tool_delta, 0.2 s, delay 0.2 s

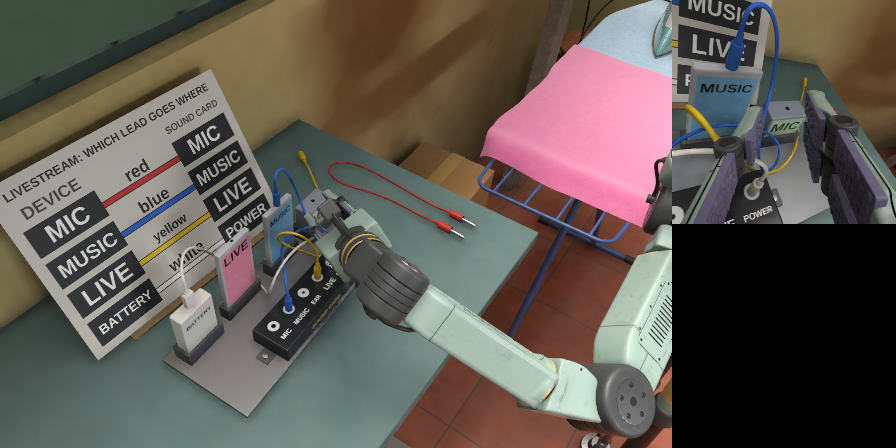R -11 648 674, -35 34 87, 79 -40 47, 32. Base. Camera 810, 1 71 71, 100 -1 0

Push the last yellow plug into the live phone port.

R518522536505479455501 B500500500
